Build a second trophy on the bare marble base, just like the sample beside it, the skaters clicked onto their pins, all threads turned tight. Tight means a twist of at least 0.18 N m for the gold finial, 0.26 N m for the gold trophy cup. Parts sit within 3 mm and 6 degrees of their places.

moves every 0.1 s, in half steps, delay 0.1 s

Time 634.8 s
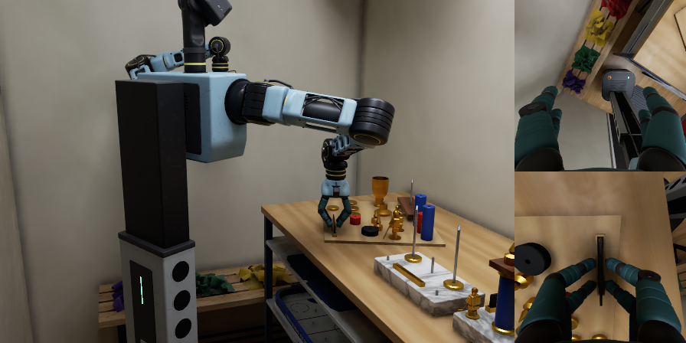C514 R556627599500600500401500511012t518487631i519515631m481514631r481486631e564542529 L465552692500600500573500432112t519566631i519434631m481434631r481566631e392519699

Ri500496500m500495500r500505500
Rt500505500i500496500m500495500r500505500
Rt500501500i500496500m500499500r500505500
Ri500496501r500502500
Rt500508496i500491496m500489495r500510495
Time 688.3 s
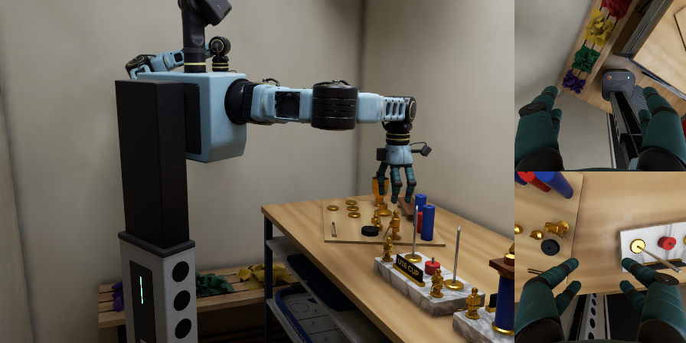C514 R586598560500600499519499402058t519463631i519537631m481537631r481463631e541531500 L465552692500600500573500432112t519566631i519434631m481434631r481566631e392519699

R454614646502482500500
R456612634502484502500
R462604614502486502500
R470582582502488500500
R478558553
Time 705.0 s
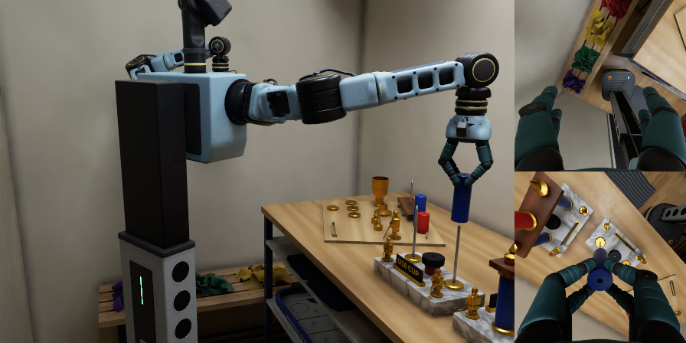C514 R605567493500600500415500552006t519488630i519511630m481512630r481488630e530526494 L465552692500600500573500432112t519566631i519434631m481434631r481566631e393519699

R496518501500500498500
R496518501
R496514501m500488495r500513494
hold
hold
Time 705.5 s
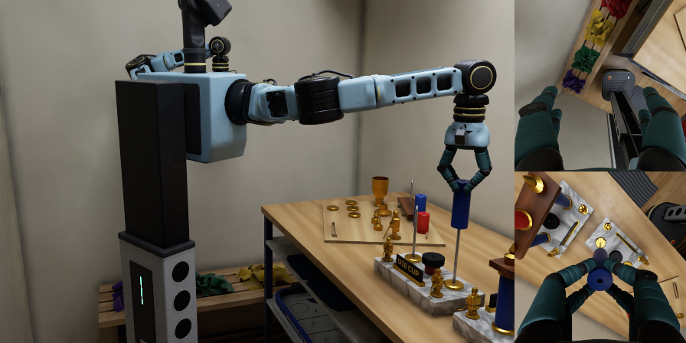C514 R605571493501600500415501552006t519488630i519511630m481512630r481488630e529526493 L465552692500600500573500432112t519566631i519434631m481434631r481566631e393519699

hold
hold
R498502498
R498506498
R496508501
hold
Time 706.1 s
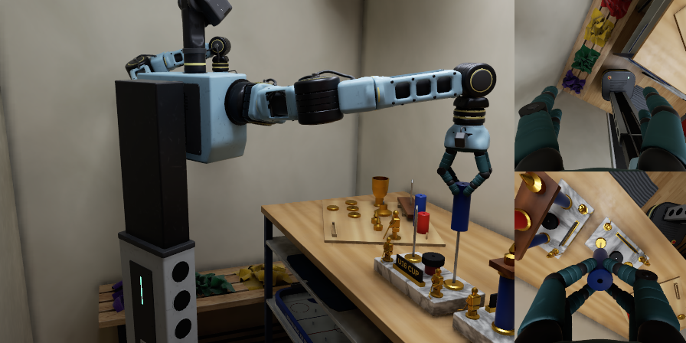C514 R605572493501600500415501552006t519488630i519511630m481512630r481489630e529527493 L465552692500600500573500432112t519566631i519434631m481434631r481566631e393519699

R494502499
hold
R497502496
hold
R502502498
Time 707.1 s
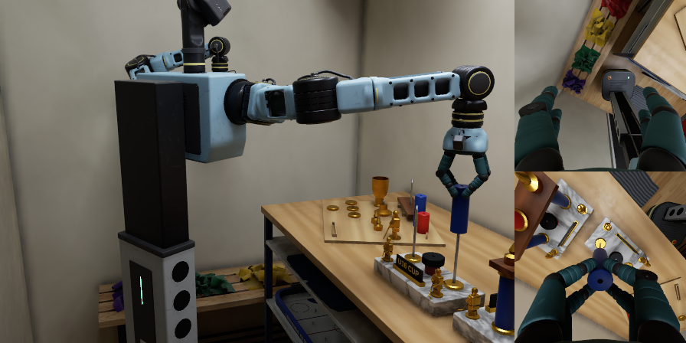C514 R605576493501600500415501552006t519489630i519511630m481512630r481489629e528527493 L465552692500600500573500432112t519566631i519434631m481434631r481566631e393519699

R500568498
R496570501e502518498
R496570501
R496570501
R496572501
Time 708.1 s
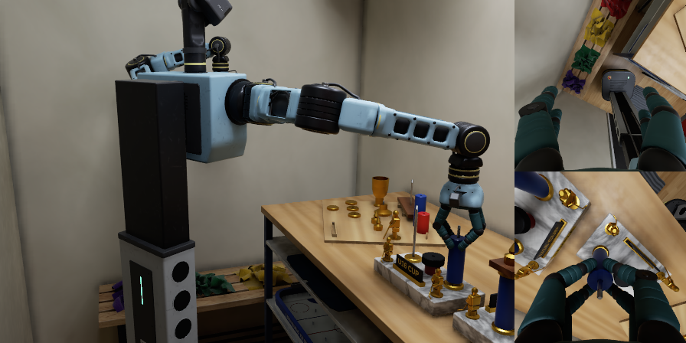C514 R605602492501600500415501552006t519489630i519511630m481512630r481489630e529531493 L466552692500600500573500432112t519566631i519434631m481434631r481566631e392519699

hold
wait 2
R498500500t500506498i500491496m500491496r500509496
Rt500502499i500497499m500497499r500503499
Rt500499500i500501500m500501500r500499500
Rt500497500i500503500m500503500r500497500
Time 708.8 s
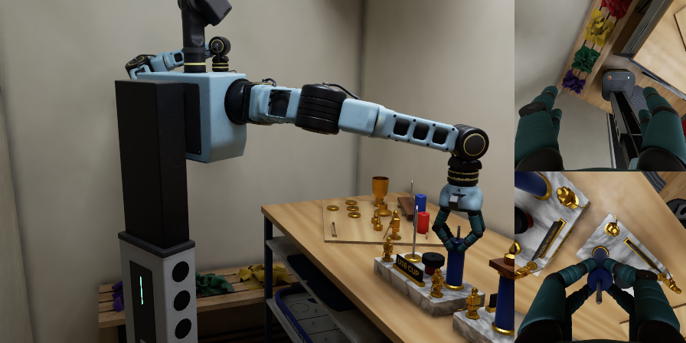C514 R605603493501600500415501552007t519488630i519511630m481512630r481488630e530531493 L465552692500600500573500432112t519566631i519434631m481434631r481566631e392519699

Rt500495500i500505500m500505500r500495500
Rt500492501i500508501m500508501r500492501
Rt499493501i500509501m500508501r500492501
Ri500506501m500505501r500495501
R496494499t500499500i500503500
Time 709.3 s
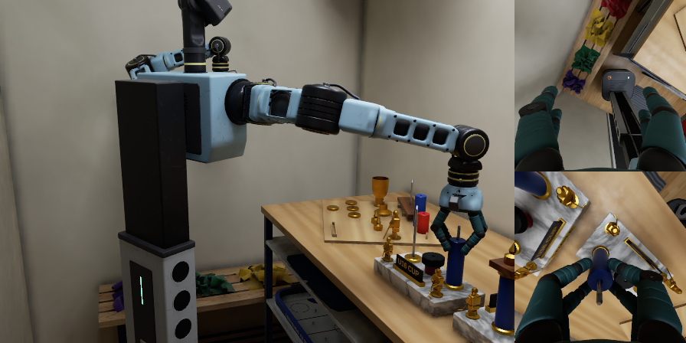C514 R605603493501600500415501552024t519480631i519520631m481520631r481480631e530531493 L465552692500600500573500432112t519566631i519434631m481434631r481566631e392519699

R496482499
R498464500
R500436508500498500500e493496497
R500416518500496500500t500499500i500501500m500501500r500499500
R503418544500492500500
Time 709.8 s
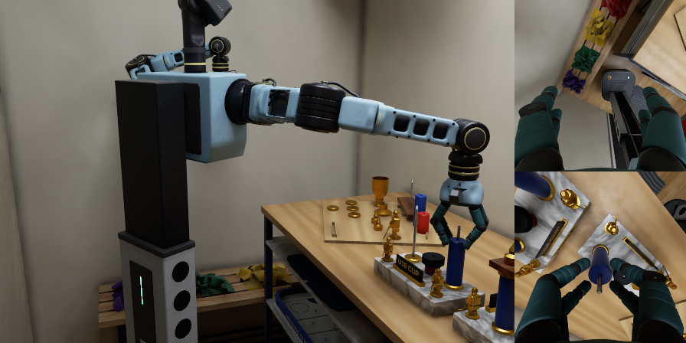C514 R605597493501600500415501552026t519479631i519521631m481521631r481479631e529530493 L465552692500600500573500432112t519566631i519434631m481434631r481566631e393519699

R506436570500488500500
R513462605500482500500
R519482633500478500500
R523494651500474502500e553508528
R522498659500472502500e562512536
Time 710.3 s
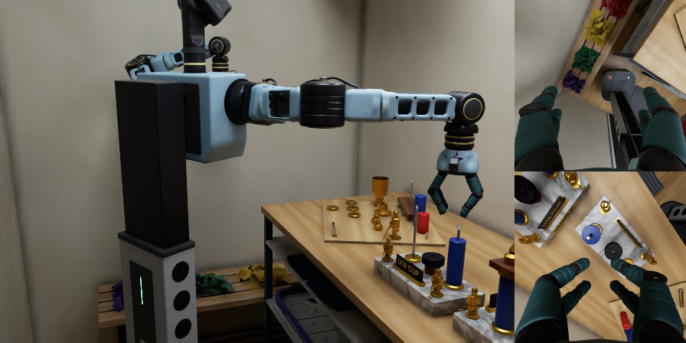C514 R608587512501600499409501542028t519478631i519522631m481522631r481478631e534529496 L465552692500600500573500432112t519566631i519434631m481434631r481566631e393519699

R523498663502472500500e570514545
R521498663502472500500e574516552
R521498663502472500500
R521498663502472500500
R523498663502472500500
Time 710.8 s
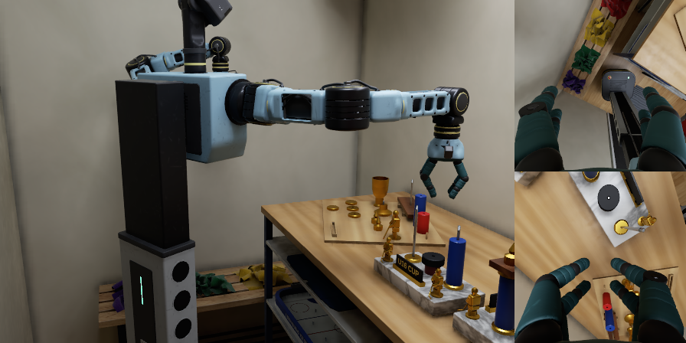C514 R614587545500600500403500523028t519478631i519522631m481522631r481478631e550532507 L465552692500600500573500432112t519566631i519434631m481434631r481566631e392519699

R523498663502472500500
R523498661500472500500
R521502661500472500500
R521516661502472498500
R520536659502472498500e547518631
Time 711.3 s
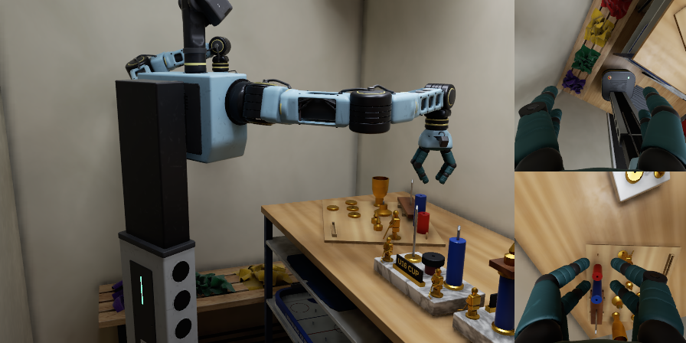C514 R619587579499600499400499503028t519478631i519522631m481522631r481478631e565537529 L465552692500600500573500432112t519566631i519434631m481434631r481566631e392519699

R519562643502474498500e534518626
R517580621500478498500e523526622
R512576587502484498500e513526595
R508558558502490498500
R504534528
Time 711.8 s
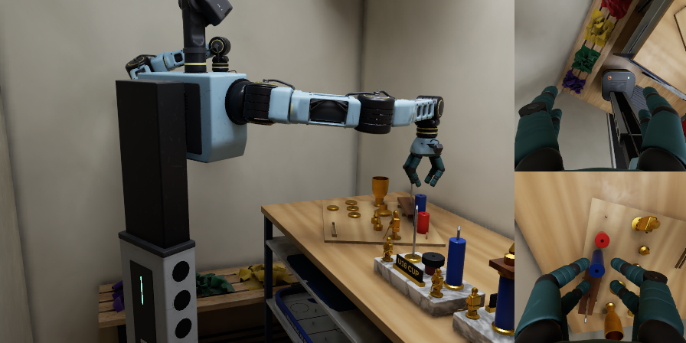C514 R623600606499600499401499487028t519478631i519522631m481522631r481478631e570541552 L465552692500600500573500432112t519566631i519434631m481434631r481566631e392519699

hold
hold
hold
hold
hold
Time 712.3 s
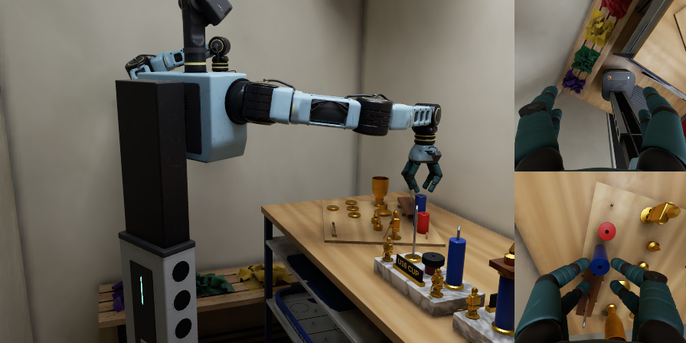C514 R624603608500600500401500486028t519478631i519522631m481522631r481478631e570542553 L465552692500600500573500432112t519566631i519434631m481434631r481566631e392519699

hold
hold
hold
R497498496
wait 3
R500506498
R500516498
R500530498
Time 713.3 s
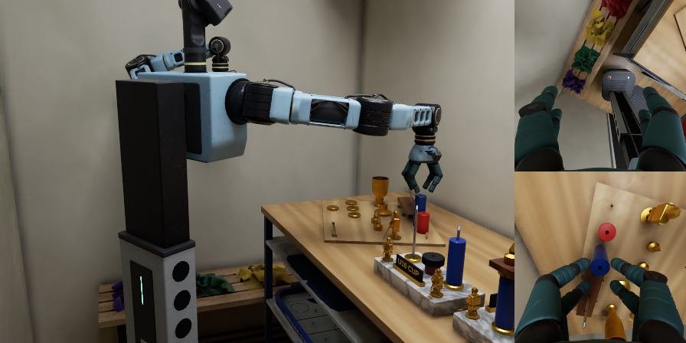C514 R624604608500600500401500486028t519478631i519522631m481522631r481478631e570542553 L465552692500600500573500432112t519566631i519434631m481434631r481566631e392519699

R498540498500498500500
R498540498
R498532498
R498518498
hold
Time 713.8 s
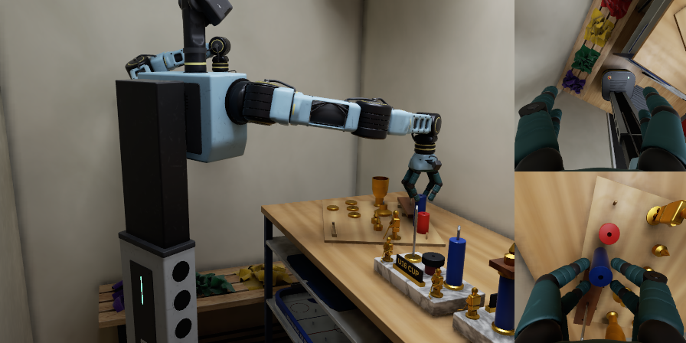C514 R624611608500600500401500485028t519478631i519522631m481522631r481478631e569545555 L465552692500600500573500432112t519566631i519434631m481434631r481566631e392519699

hold
Rt500505500i500495500m500494500r500506500
Rt500501500i500498500m500498500r500502500
Rt500505499i500493498m500492498r500508498
Rt500504500i500496500m500495500r500505500
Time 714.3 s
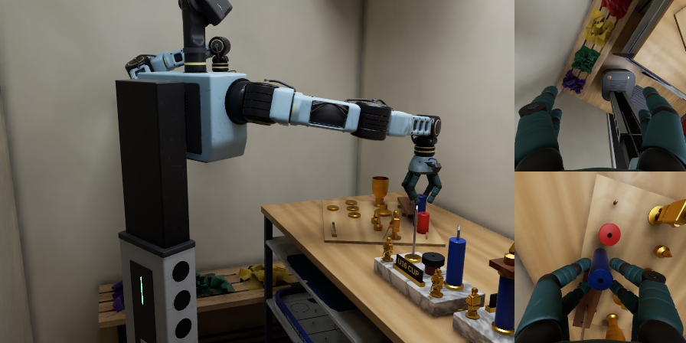C514 R624612608500600500401500485023t519481631i519519631m481519631r481481631e569545554 L465552692500600500573500432112t519566631i519434631m481434631r481566631e392519699

hold
Rt500503501i500498501m500497501r500503501
Rt500504501i500497501m500497501r500503501
Rt500503500i500496500m500497500r500503500
Rt500503499i500496499m500495498r500505498
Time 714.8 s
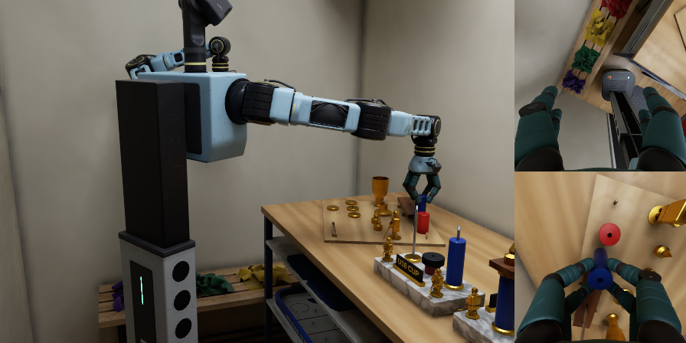C514 R624612608500600500401500485012t519486631i519515631m481514631r481486631e569545554 L465552692500600500573500432112t519566631i519434631m481434631r481566631e392519699

Rt500505497i500492496m500490495r500509495
hold
Ri500492496r500508496
Rr500509497
Rt499505498m500492497
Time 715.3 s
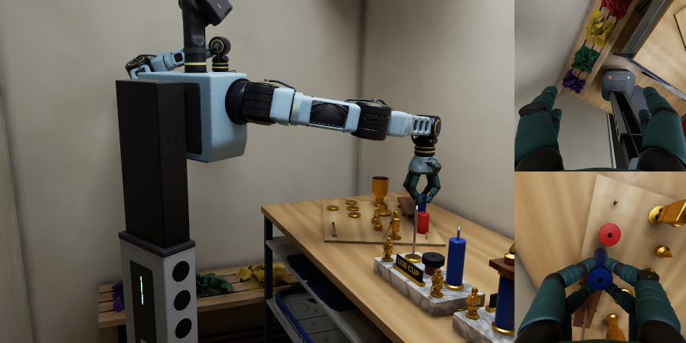C514 R624612608500600500401500485008t519488630i519512630m481511630r481488630e569545554 L465552692500600500573500432112t519566631i519434631m481434631r481566631e392519699

hold
hold
R498484498
R498464498
R495434495500502500500
R491410487
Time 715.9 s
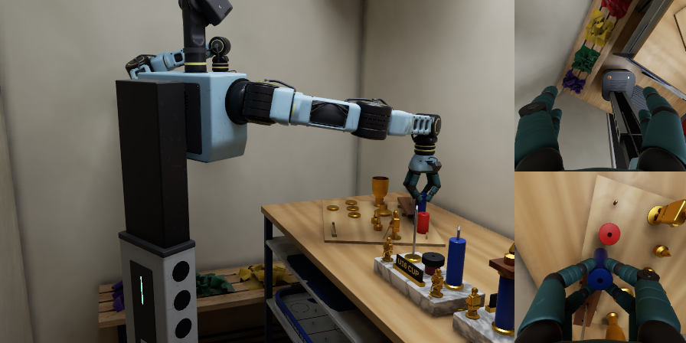C514 R624609608500600500401500485008t519488630i519512630m481512630r481488630e569543553 L465552692500600500573500432112t519566631i519434631m481434631r481566631e392519699

R485394468500504500500i500492497m500490496r500510496
R478388443500506500500t500506497i500490496m500488495r500511495
R466390411500510500500t500507497i500489495m500487494r500513494
R456392384498514500500
R448394364498518502500
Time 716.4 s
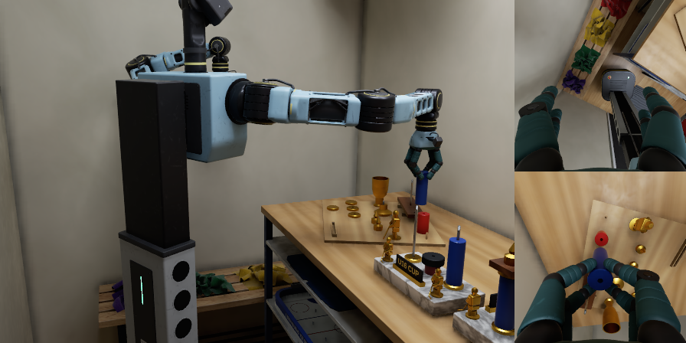C514 R620588598501600501401501489007t519488630i519512629m481511630r481489630e568536537 L465552692500600500573500432112t519566631i519434631m481434631r481566631e392519699

R443396352498520502500
R441396349500520502500
R440398345498520502500
R440406345498518502500
R440418345498518502500
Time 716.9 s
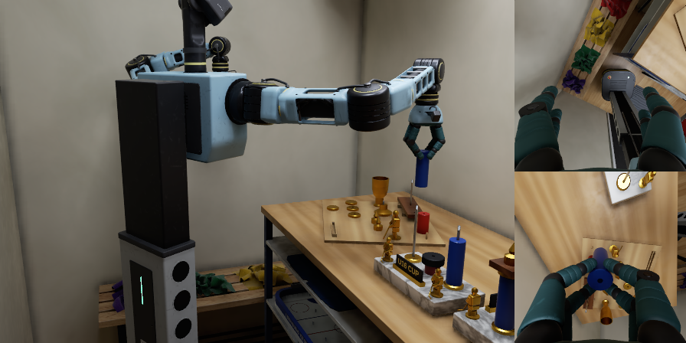C514 R609566568501600501400501503007t519488630i519512629m481511630r481489630e555532513 L465552692500600500573500432112t519566631i519434631m481434631r481566631e392519699

R440444347498518502500e420504416
R443474350498520502500e409498423
R448514366498518502500e399488427
R454542385498514502500e397468437
R464550415498510500500e420468457
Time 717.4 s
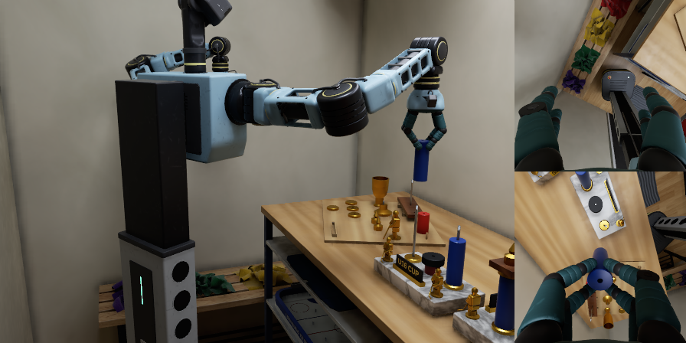C514 R598560538501600500401501516007t519488630i519512629m481511630r481489630e535530496 L465552692500600500573500432112t519566631i519434631m481434631r481566631e392519699

R476542444498508500500
R486526470
R493512487500502500500
hold
hold
